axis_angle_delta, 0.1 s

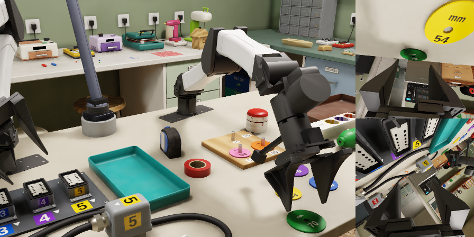R 291 -326 110, 79 31 -54, -5 90 43, 75. L 637 45 34, 60 -25 -76, 39 92 0, 75. Camera 934 -550 422, -69 64 -34, 68 73 0

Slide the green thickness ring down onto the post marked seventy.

left position: 0.4 -0.7 -0.3; rotation: -0.28 -0.95 -0.10 1.1; gripper: 7.5
